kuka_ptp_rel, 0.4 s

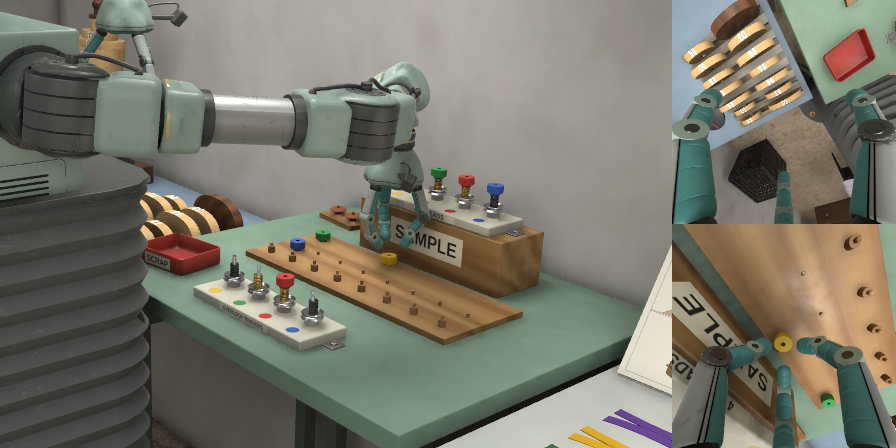R joints 84 25 -85 66 -131 110 65, 616 -184 56, -1 0 -100, -49 87 1, 34, tips 0 -25 146, 22 12 146, -22 12 146. L joints 121 51 -95 121 -104 119 -59, 383 232 260, 0 0 -100, 0 -100 0, 142, tips 0 82 147, 71 -41 147, -71 -41 147. Torso joints 303. Base. Camera -493 -1268 559, 64 70 -30, 75 -66 4

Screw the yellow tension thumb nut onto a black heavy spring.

R: PTP_REL {A1 0.00, A2 -0.28, A3 -0.27, A4 -0.21, A5 -0.15, A6 0.01, A7 0.08}
R: GRIP(34.6)
L: PTP_REL {A1 -0.04, A2 0.03, A3 -0.07, A4 -0.10, A5 -0.04, A6 -0.02, A7 -0.13}
